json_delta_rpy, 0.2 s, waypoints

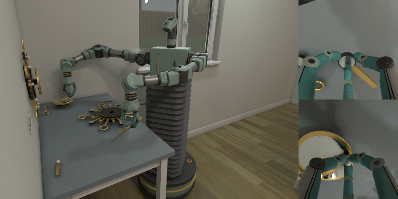R 314 -721 922, 0 0 -100, -16 99 0, 9, tips 0 -11 146, 10 6 146, -12 7 146. L 578 -71 916, 0 0 -100, 41 91 0, 30, tips 0 20 146, 21 -12 146, -21 -12 146. Base. Camera 1408 326 1404, -88 -32 -35, -34 94 1

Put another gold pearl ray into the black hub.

{"right": {"position": {"x": 0.9, "y": -0.1, "z": -0.3}, "grip": 0.00, "thumb": {"thumb_x": 0.0, "thumb_y": 12.8, "thumb_z": -7.1}, "index": {"index_x": -16.9, "index_y": -8.3, "index_z": -11.0}, "middle": {"middle_x": 17.9, "middle_y": -9.9, "middle_z": -11.8}}, "left": {"position": {"x": 0.9, "y": 0.1, "z": -0.6}, "rotation": {"roll": 0.0, "pitch": 0.1, "yaw": 0.0}, "grip": 0.10, "thumb": {"thumb_x": 0.0, "thumb_y": -14.9, "thumb_z": -6.5}, "index": {"index_x": -19.0, "index_y": 10.7, "index_z": -9.4}, "middle": {"middle_x": 18.6, "middle_y": 11.5, "middle_z": -9.5}}, "base": {"forward": -23.6, "left": -27.3, "turn_left": 3.8}}
